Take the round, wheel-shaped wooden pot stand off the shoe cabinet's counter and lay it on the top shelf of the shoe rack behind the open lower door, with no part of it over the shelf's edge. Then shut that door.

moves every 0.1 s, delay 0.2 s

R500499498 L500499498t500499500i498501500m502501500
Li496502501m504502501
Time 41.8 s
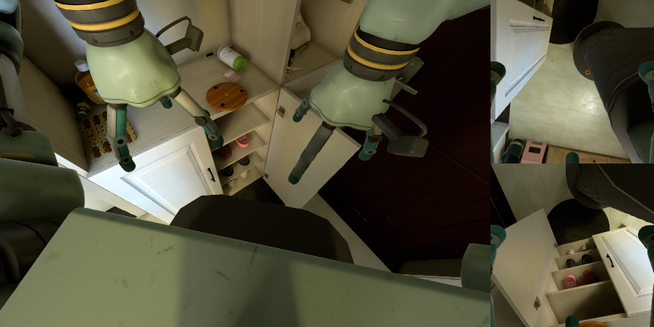C560 R540565296500600500402500520142t500418647i571541647m429541647e608523299 L475558298500600499598500480142t500582647i571459647m429459647e414521323

Lt500481506i485509505m515509505
Lt500478506i485509504m515509504
Lt500478506i485509504m515509504
Lt500474502i485509502m515509502
Lt500471498i485509501m515509501
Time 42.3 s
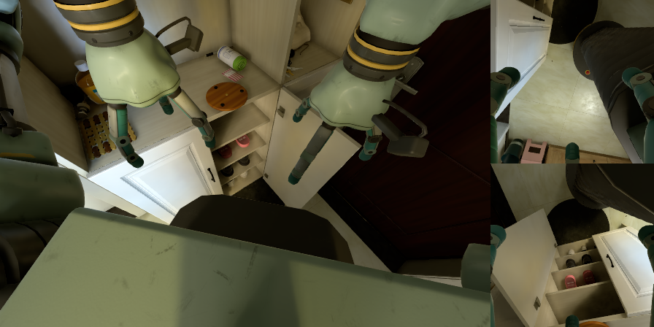C560 R540565296500600500402500520142t500418647i571541647m429541647e607523299 L474558298500600499598500480115t500564652i557467651m443467651e414521323

Lt500471496i487507500m513507500
Lt500472493i490506499m510506499
Lt500474490i492504499m508504499
Lt500475487i493504498m506504498
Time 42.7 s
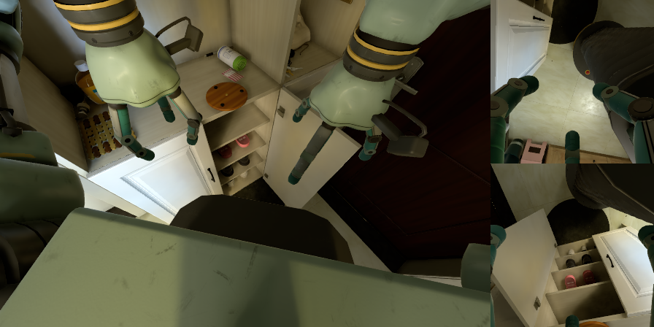C560 R540565296500600500402500520142t500418647i571541647m429541647e607523299 L474558298500600499598500480067t500530651i541476652m459476652e414521323

Lt500477485i494503498m506503498
Lt500479483i495503498m505503498
Lt500482484i496503498m505503498
Lt500485485i496502497m504502497
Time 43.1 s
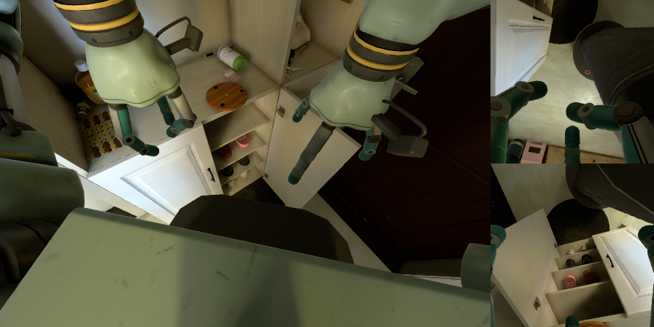C560 R540565296500600500402500520142t500418647i571541647m429541647e607523299 L474558298500600499598500480036t500498635i533481650m467481650e414521323

Lt500487484i497502498m503502498
Lt500488483
L501498497t500492490
Lt500497493
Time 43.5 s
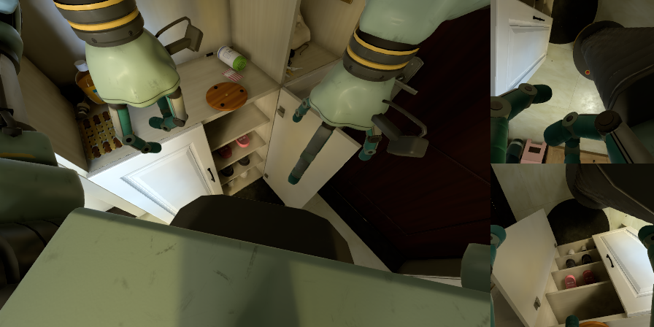C560 R540565296500600500402500520142t500418647i571541647m429541647e607523299 L474558298500600499598500480042t500478615i528484647m472484647e414521323

Lt500500496
Lt500500497
Lt500500496
Lt500500496
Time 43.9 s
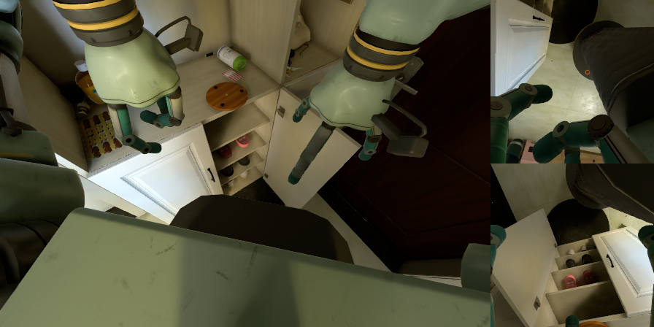C560 R540565296500600500402500520142t500418647i571541647m429541647e607523299 L475558298500600499598500481045t500473604i528484647m472484647e414521324

Lt500500496
R501503499e501505499 L501503498t500500497e500505500
R501510499e501511499 L501509498e500511500
R501519499e501520499 L501518498e500520500
R500526499e501527500 L500525499t500500501e499527500
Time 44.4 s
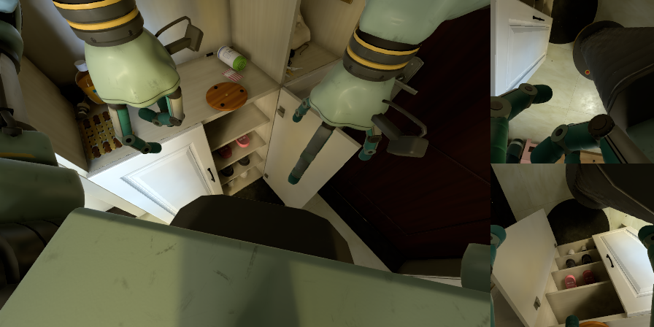C560 R540565296500600500402500520142t500418647i571541647m429541647e607523299 L475558298500600499598500481046t500473600i528484647m472484647e414521324

R500531499e501532501 L500532499t500499501e499532501
R500529498e501530501 L500530498t500499502e499531501
R500525498e501527500 L500526498e500527501
R500522498e501524500 L501522498t500499502e500524500
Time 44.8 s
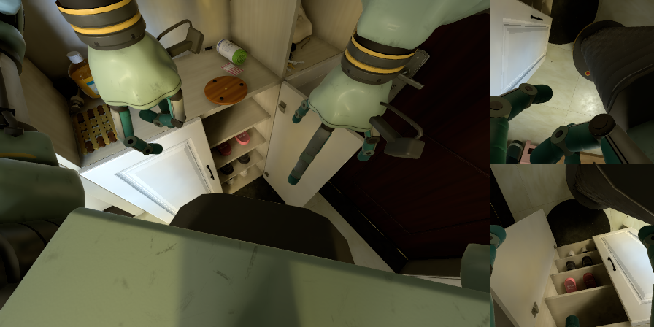C560 R540566296500600500402500520142t500418647i571541647m429541647e608524299 L475559298500600499598500480046t500473600i528484647m472484647e414521324

R500522498e501524499 L501522498e499524500
R500523498e501525499 L501523498e499525500
R501524499e501526499 L500524498e499526500
R501523499e501525499 L500522499e499525500
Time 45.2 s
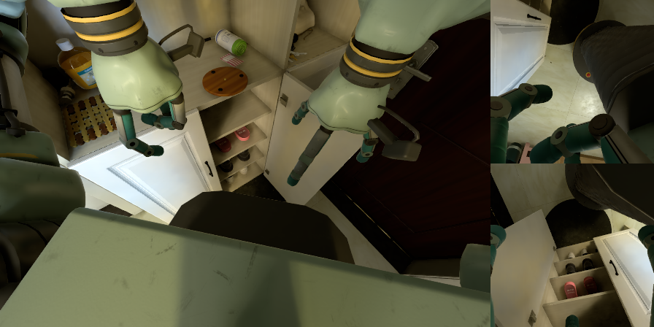C560 R540567296500600500402500520142t500418647i571541647m429541647e608524299 L475560298500600499598500480047t500471602i528484647m472484647e414522324

R500521499e501524499 L500521499e499524500
R500517498e500520498 L500517499e500521498
R500510498e500513498 L500510498e500514498
hold
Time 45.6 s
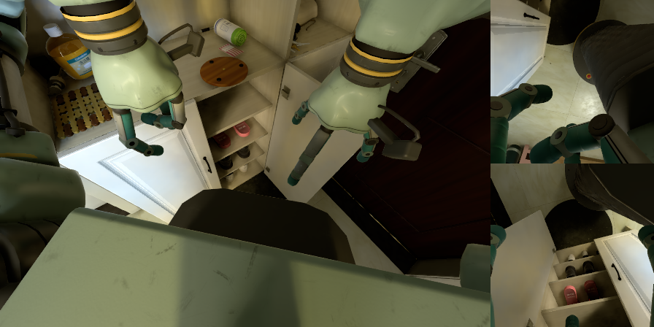C560 R540567296500600500402500520142t500418647i571541647m429541647e608524299 L475560298500600499598500480047t500471602i528484647m472484647e414522324

hold
hold
hold
hold
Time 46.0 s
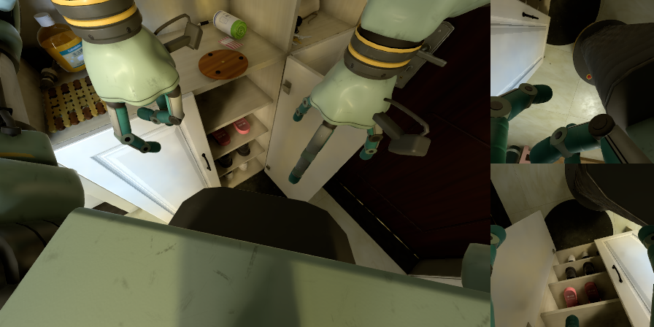C560 R540564296500600500402500520142t500418647i571541647m429541647e608522299 L475557298500600499598500480047t500471602i528484647m472484647e414520324

R499500504502501504500t500502500i499499500m501499500 L501501514501503502500
R497501510504503508500t500510500i492495500m508495500 L502503529502506503500
R495502516507504512500t500512500i490494500m510494500 L503505547504510505500
R494503520509505515500t500510500i491495500m509495500 L504506557505512506500
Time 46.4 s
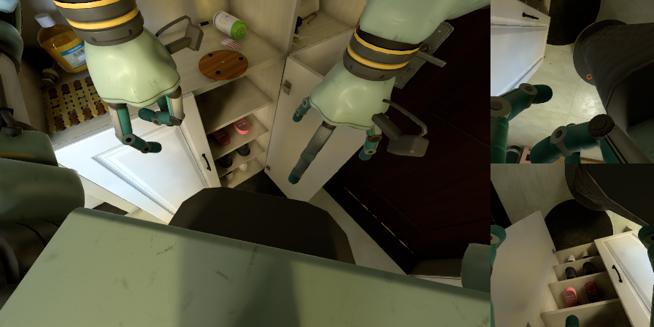C560 R540565297499600500402499520142t500419647i570541647m430541647e608523299 L475558299499600500598500480047t500471602i528484647m472484647e414520324

R493504521510506517500t500507499i491495499m509495499 L503506563506514507500
R493504522509506517500t500506500i491495500m509495500 L503507564506514507500
R493504521509506517500t500505500i491495500m509495500 L503507564506514507500
R494504520509505515500t500506500i490494500m510494500 L503507564506514507500
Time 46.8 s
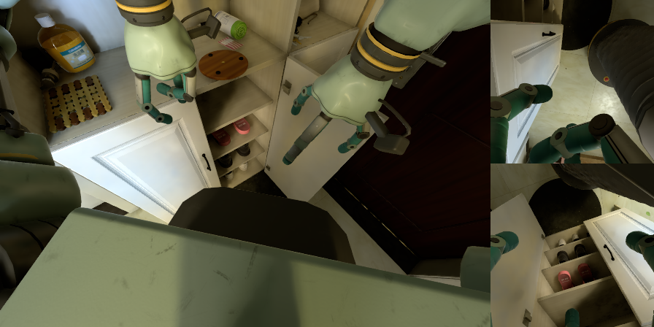C560 R537566304482598511405480524120t500432647i559534647m441534647e614531297 L476560318493600504594508467047t500471602i528484647m472484647e412518322

R495503516507504513500t500507500i490494500m510494500 L503506565506514508500
R496502511505503509500t500508500i490494500m510494500 L503506565507514508500
R497500506503502506500t500508500i490494500m510494500 L503506565507514507500
Rt500508500i490494500m510494500 L503506564506514507500
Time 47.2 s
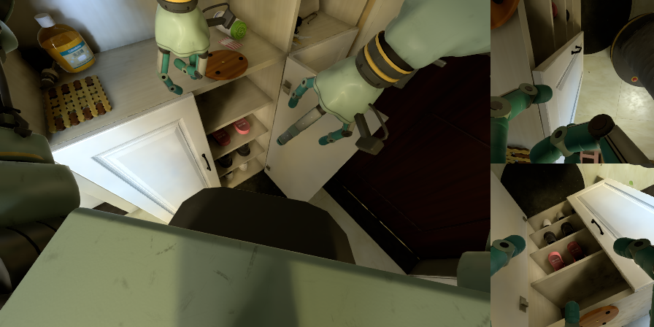C560 R534568312465591522412460527096t500439647i547527647m453527647e619541295 L476563342486598512586518452047t500471602i528484647m472484647e416515322

Rt500508500i489494500m511494500 L503506564506514507500
Rt500508500i489494500m511494500 L503506564506514507500e528507513
Rt500511500i491495500m509495500 L503507565506514507500e529511514
Rt500512500i495497500m505497500 L503507564506514507500
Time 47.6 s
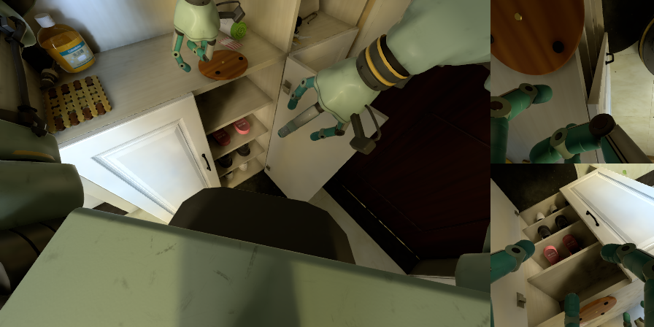C560 R534568314461589525415455528072t500449647i535520647m465520647e620544294 L477566366480596521574529440047t500471602i528484647m472484647e424513325

Rt500512500i497498500m503498500 L503507563506514507500
Rt500505500 L503506559506514506500
Rt500505498i490495497m510495497 L503504549505511505500
Rt500504500i499500500m501500500 L502503536504508504500
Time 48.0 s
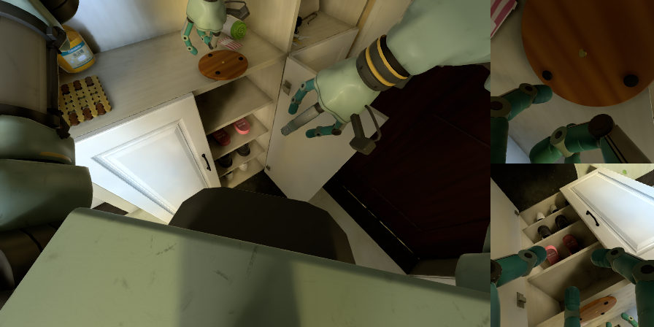C560 R534568314461589525415455528050t500463647i527516647m473516647e620544294 L478569389476592530561539430047t500471602i528484647m472484647e435516330

Rt500506499i494497498m506497498 L502501520503505502500
R500499498t500512497i489493495m511493495
Rt500501501i503502501m497502501
Rt500498501
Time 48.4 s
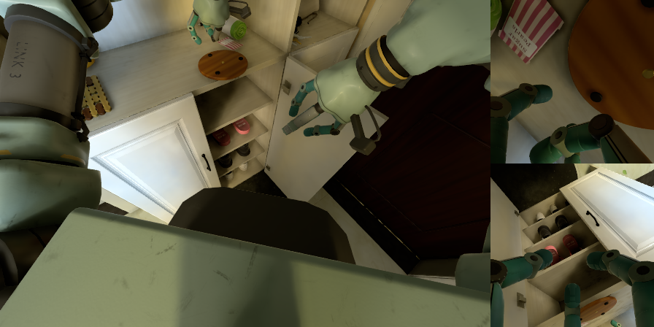C560 R533568313461589525415455528037t500470646i521513645m479513645e620544294 L478571404475589537550545426047t500471602i528484647m472484647e443520332

Rt500495502
hold
Ri502501500m498501500
R499499499
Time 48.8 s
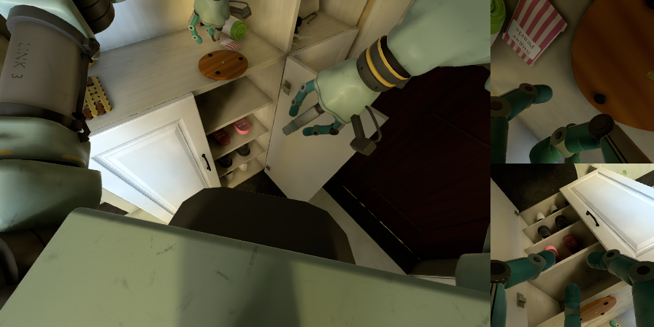C560 R534568313461589525415455528041t500471646i524514647m476514647e620544294 L479570405475589538550545426047t500471602i528484647m472484647e443520332

hold
R499498498
hold
hold
hold
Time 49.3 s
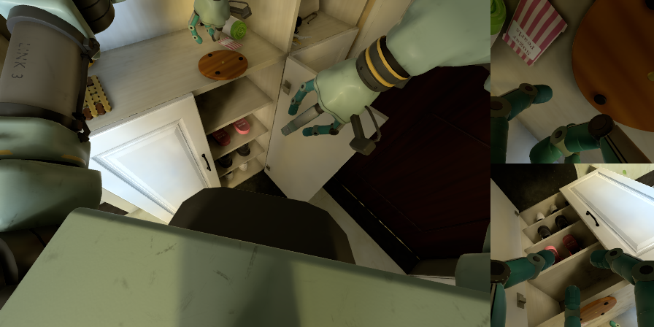C560 R533568313461589525415455528044t500470647i526515647m474515647e620544294 L479571405475589538550545426047t500471602i528484647m472484647e443520332

hold
Re496511504
Re491519508
Re489524510
Re488523509
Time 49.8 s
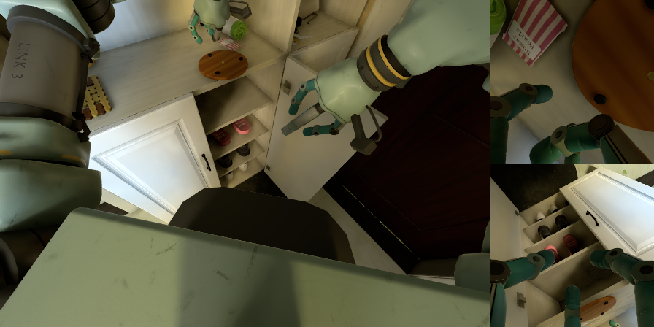C560 R534568313461589525415455528044t500470647i526515647m474515647e619544294 L479570405475589538550545426047t500471602i528484647m472484647e443520332

hold
hold
hold
hold
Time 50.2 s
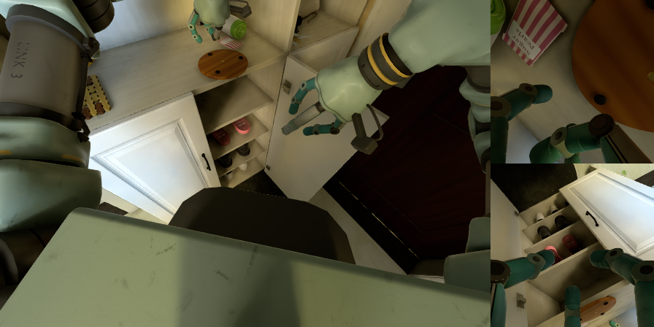C560 R533567313461589525415455528044t500470647i526515647m474515647e616551298 L479570405475589538550545426047t500471602i528484647m472484647e443520332

hold
hold
R498501505503502504500e502514498 L498507500
R496502512505503509500 L498514500500501501500
R493505520508505514500 L498518500
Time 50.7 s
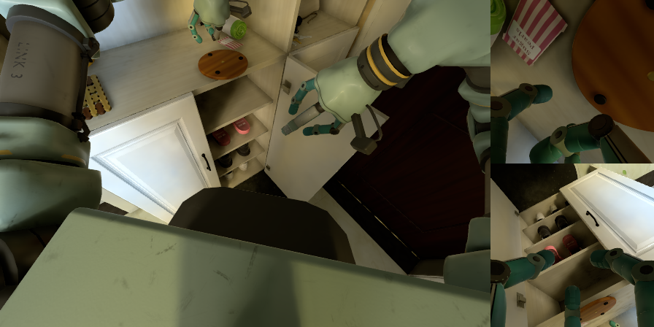C560 R533567313461589525415455528044t500470647i526515647m474515647e615551298 L479570405475589538550545426047t500471602i528484647m472484647e443520332

R492506525509506517500 L499517499
R491506527511507519500 L499514499
R491506527511507520500 L499512498
R491506526511507520500 L502507495
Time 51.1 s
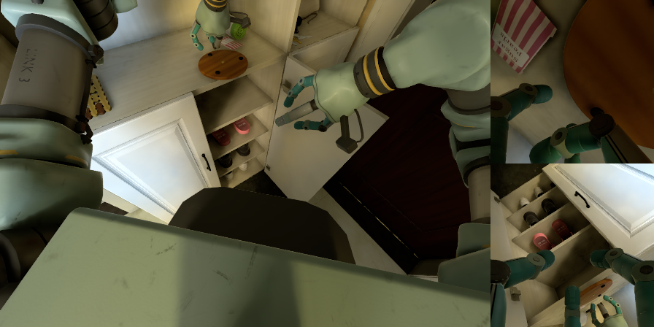C560 R531569321449578536426439528044t500470647i526515647m474515647e617562296 L478577405475589538549545425047t500471602i528484647m472484647e442523333

R491507527511506519500 L504503491
R491507527511507519500 L508499486
R490507527511507519500e479561480 L510499483
R489507527511507520500e469566478 L511499482
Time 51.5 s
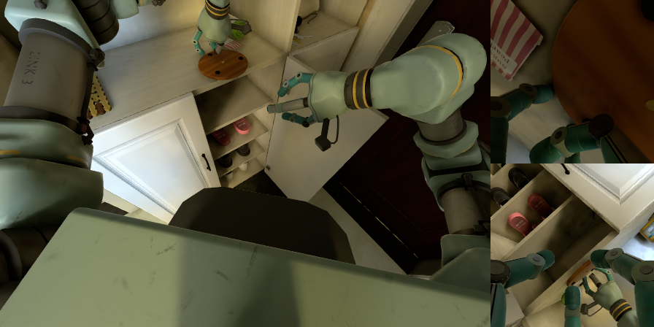C560 R527572333434555551448418522044t500470647i526515647m474515647e615585288 L480580403475589538549546425047t500471602i528484647m472484647e441524333

R489507528511507520500e464564476 L510498484
R490507528511507520500e459561474 L506493490i499501499m501500499
R490506528511507519500e450558474 L501487496
R490506527511507519500e445553474 L498482500
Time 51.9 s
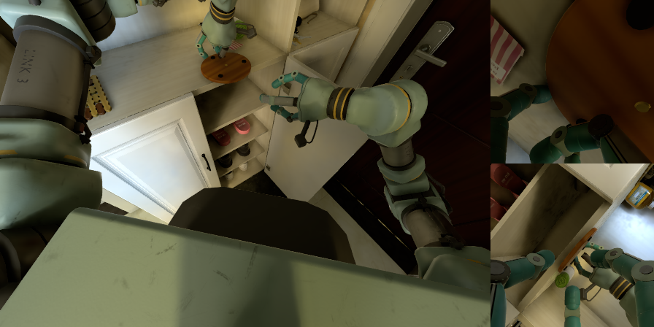C560 R523574343429534561469406515044t500470647i526515647m474515647e607602283 L483580398475589538549546426047t500471602i528484647m472484647e441523333

R490506525510507518500 L497482501
R492506520509506515500 L498488501i501499501m499500501
R494504515507504511500
R497501508504503507500
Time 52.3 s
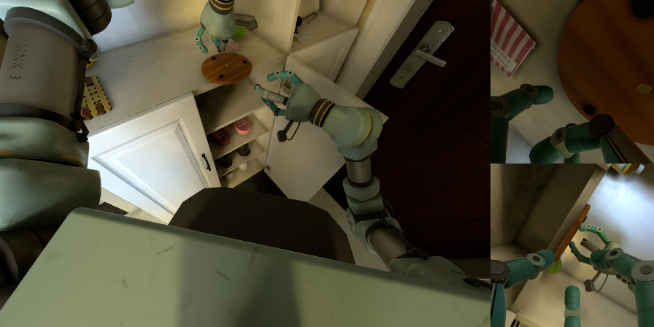C560 R520576353429509570492400504044t500470647i526515647m474515647e590621274 L483574398475589538549545425045t500471602i527485646m473484646e442520332

R499500503
hold
hold
hold
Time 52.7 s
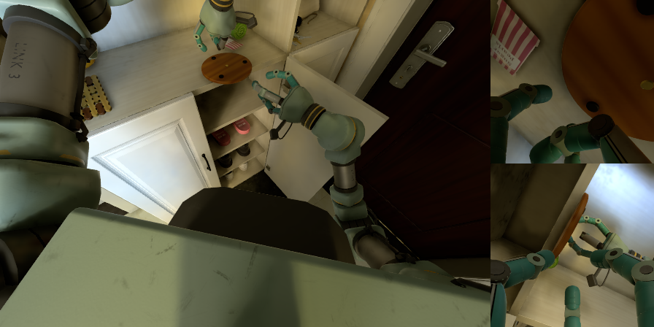C560 R519576356431500572500400500044t500470647i526515647m474515647e581626269 L483574399475589538549545425047t500471602i528484647m472484647e442520332

hold
hold
R500498498
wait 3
L500485499t500528533i496502500m504502500
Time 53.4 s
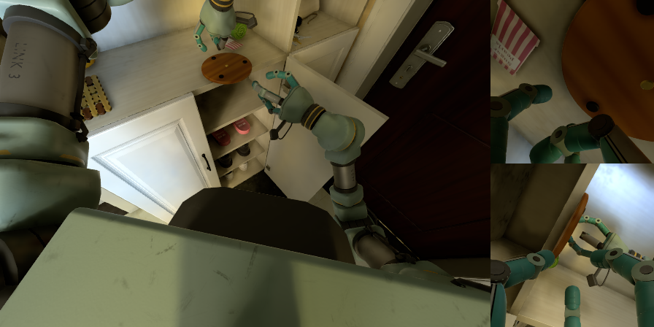C560 R519576356431500572500400500044t500470647i526515647m474515647e581627269 L483574399475589538549545425047t500471602i528484647m472484647e442520332

R499499501 L498472499t500560543i503498500m497498500
R491501509 L493459494t500563537i511494500m489494500
R482503518 L486459485t500551516i519489500m481489500e488480490
R474504526500499500500 L477465472t500535504i523487499m477487499e472482487
R471503528 L469475462t500535500i524486499m476486499
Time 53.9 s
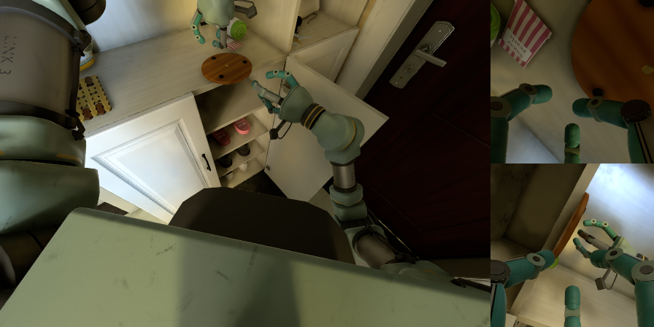C560 R518577357431500572500400500044t500470647i526515647m474515647e580626270 L482566399475589538549545425045t500521643i530482647m470483647e442515330

R472501527 L465482455t500533499i524486499m476486499
R474499524 L464484453t500526499i520489500m480488500
R479498521e482490517 L466485453500500500500
R482498518e486490515 L469486456t500506500i505497500
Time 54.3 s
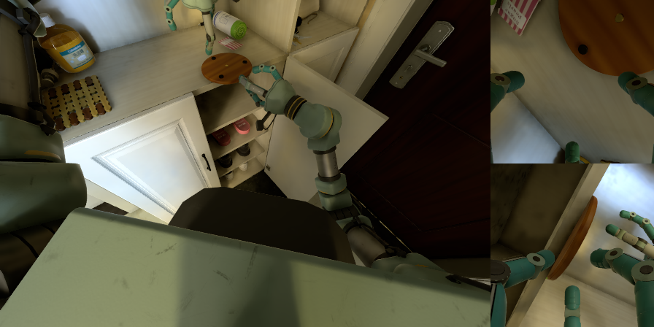C560 R509578367430500572500400500044t500470647i526515647m474515647e572624276 L472556387475589538549546426119t500567647i558466647m442466647e429509324

R489499511 L475488464t500502500i501499500
L482491473
L490495484
hold
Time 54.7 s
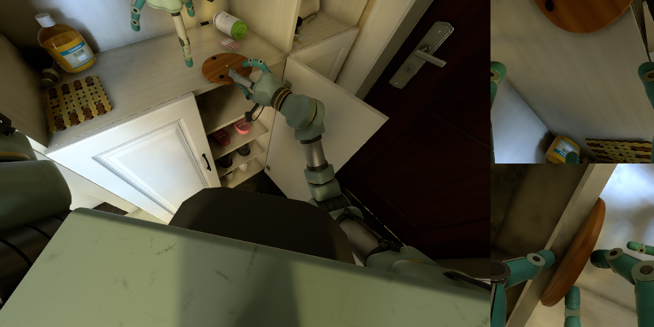C560 R502578374430500572500400500044t500470647i526515647m474515647e567621282 L461551372475589539548546426142t500582647i571459647m429459647e414505316

hold
L501498499
hold
hold
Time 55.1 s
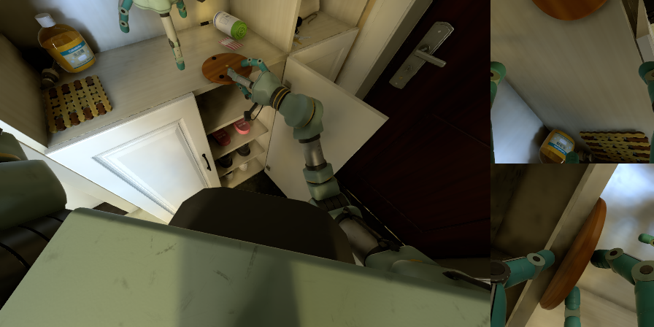C560 R502578375430500572500400500044t500470647i526515647m474515647e566621282 L458550368475589538549546426142t500582647i571459647m429459647e410505313

hold
hold
R502498499 L502498499
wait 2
R501498498
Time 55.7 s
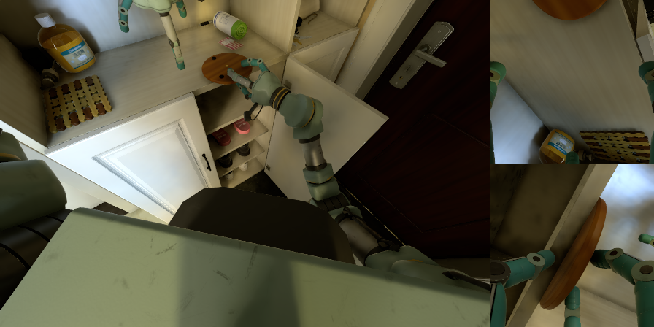C560 R502578375430500572500400500044t500470647i526515647m474515647e566621282 L458550368475589538549546426142t500582647i571459647m429459647e411504313

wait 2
Rt500505500i496497500m504497500
hold
Rt500505500i496497500m504497500
Rt500505500i496498500m504498500
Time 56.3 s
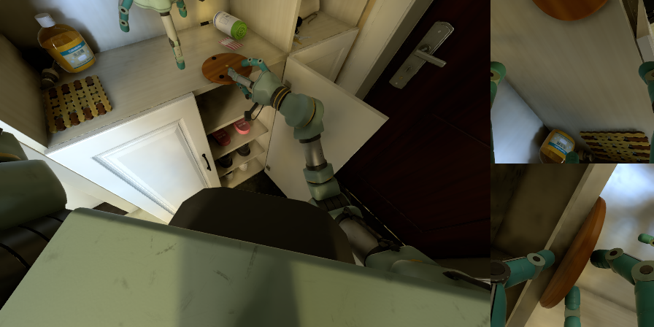C560 R502578375430500572500400500042t500471647i525515647m475515647e567621282 L458550369475589538549546426142t500582647i571459647m429459647e411504313

Rt500505500i496498500m504498500
Rt500505500i496498500m504498500
Rt500505500i496498500m504498500
Rt500505500i496498500m504498500
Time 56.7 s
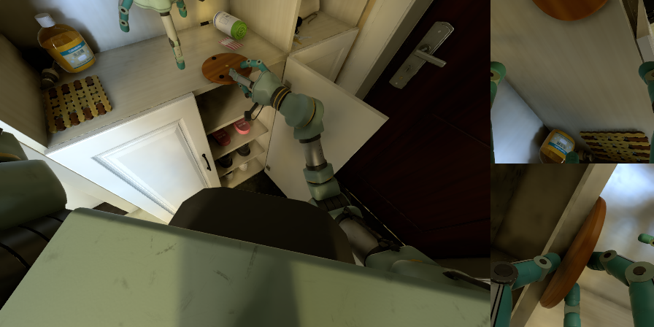C560 R502578375430500572500400500030t500478647i520512647m480512647e567621282 L458550369475589538549546426142t500582647i571459647m429459647e411504313

Rt500499500i496498500m504498500
Rt500499500i496497500m504497500
Ri496497500m504497500
Ri495497500m505497500
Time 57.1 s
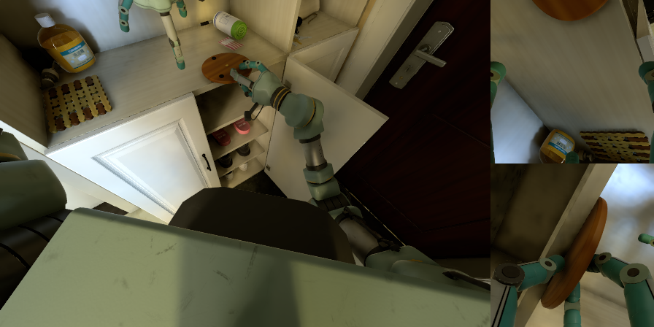C560 R502578375430500572500400500020t500482647i516509647m484509647e567621282 L458550369475589538549546425142t500582647i571459647m429459647e411504313

Ri495498500m505498500
Ri495498500m505498500
Ri495497500m505497500
Ri495497500m505497500
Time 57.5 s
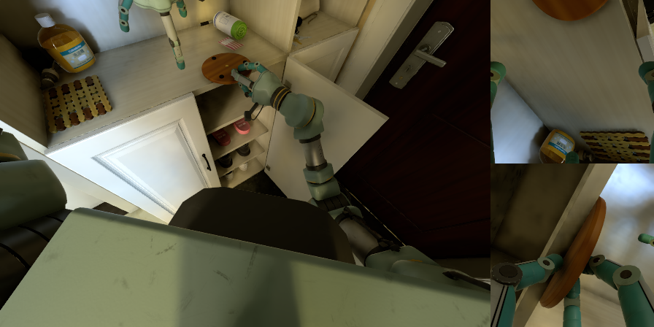C560 R502578375430500572500400500014t500480647i511506647m489506647e567621282 L458550369475589538549546426142t500582647i571459647m429459647e411504313

Ri499499499m505496499
Rt500510496i489493493m511493493
Rt500519491i480487484m520488484
Rt500525486i472483476m526484476
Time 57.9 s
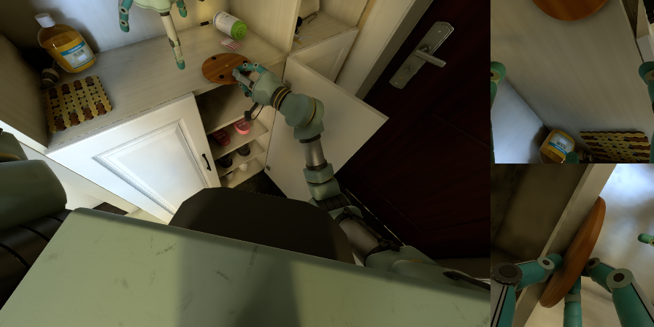C560 R502578375430500572500400500006t500482647i507504647m494504647e567621282 L458550369475589538549546426142t500582647i571459647m429459647e411504313

hold
Rm526484477
R502496498
R503491497
R503486496
R503484495
R502487495
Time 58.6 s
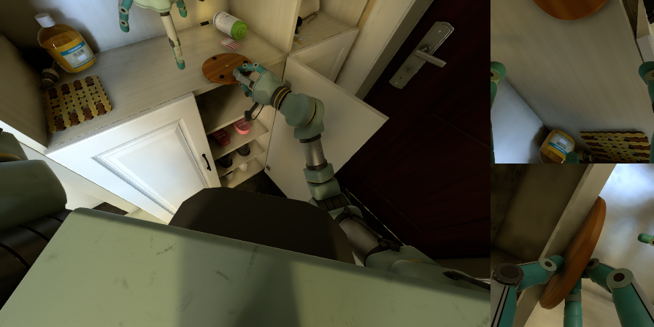C560 R502577374430500572500400500004t500483646i506504646m495504646e567621282 L458550369475589538549546425142t500582647i571459647m429459647e411504313

hold
hold
hold
R511498488501500501500
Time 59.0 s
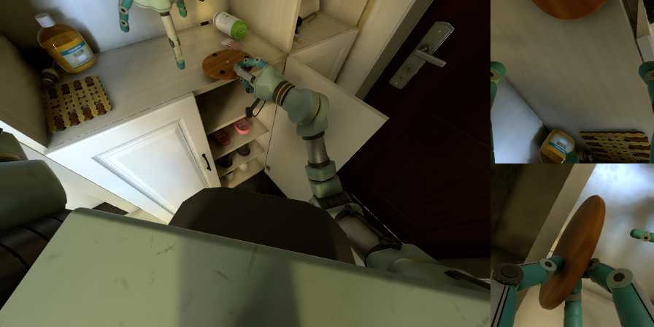C560 R503574373430500572500400500004t500483646i506504646m495504646e567620283 L458550369475589538549546426142t500582647i571459647m429459647e411504313

R522498477
R535498464502500502500e530514476
R540498457502500502500e535515471
R544500454502500503500e538515465
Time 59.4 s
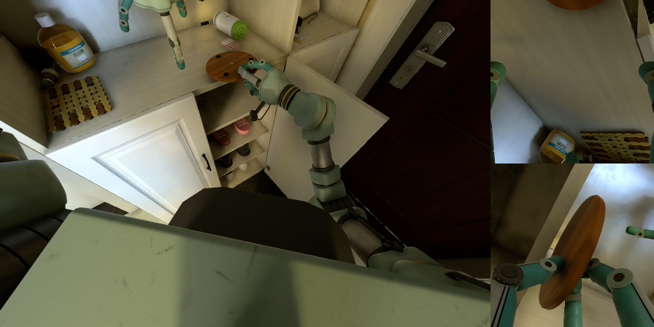C560 R507574369431500572500400500004t500483646i506504646m495504646e570621281 L458550368475589538549546425142t500582647i571459647m429459647e411504313

R543504455
R537519464502500502500
R529536475
R517552491e513515454
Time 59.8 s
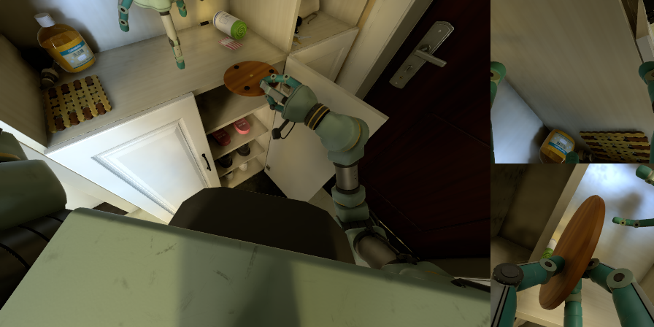C560 R522574353431497572503400498004t500483646i506504646m495504646e582627269 L458550369475589538549546426142t500582647i571459647m429459647e410504313

R506558504e506510466
R495557517
R488554525500500501500
R481547532
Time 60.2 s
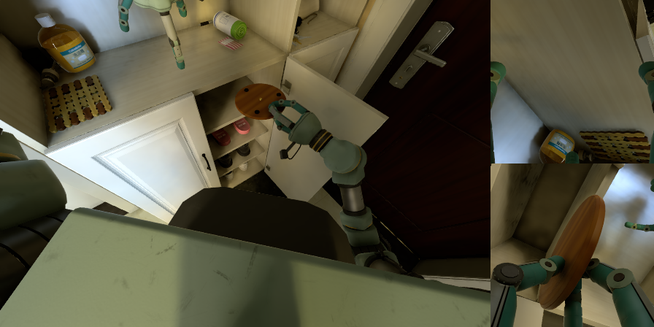C560 R528593351431495572504400497004t500483646i506504646m495504646e588632253 L458550369475589538549546426142t500582647i571459647m429459647e410504314

R477541536
R473536539
R473535540
R473534540
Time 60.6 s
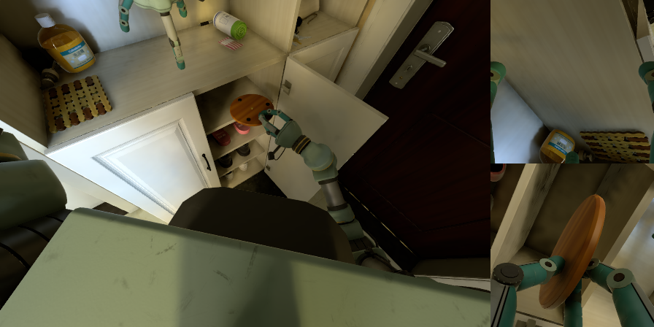C560 R521610363431495572504400497004t500483646i506504646m495504646e582633254 L458550369475589538549546425142t500582647i571459647m429459647e411504313

R474533538
R477530533
R481527527
R487521518e481490521
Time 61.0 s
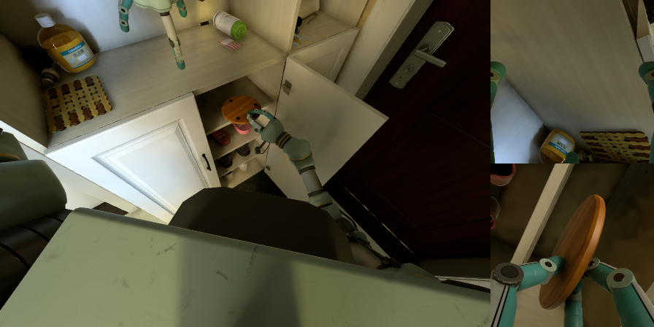C560 R511623377431495572505400497004t500483646i506504646m495504646e571631265 L458550369475589538549546426142t500582647i571459647m429459647e411504313

R493515510e491492515
R498508503
R500502500
hold
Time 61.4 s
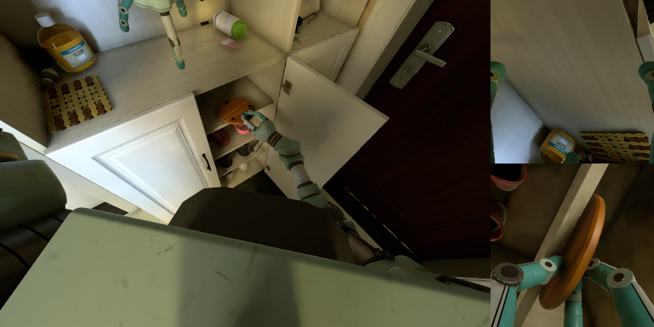C560 R507631384431495572504400497004t500483646i506504646m495504646e564628272 L458550368475589538549546426142t500582647i571459647m429459647e411504313

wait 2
Rt500512495i485491490m514491490
Rt500499500i499500500m501500500
Rt500499500i501501500m499501500
Rt500498500i502501500m498501500
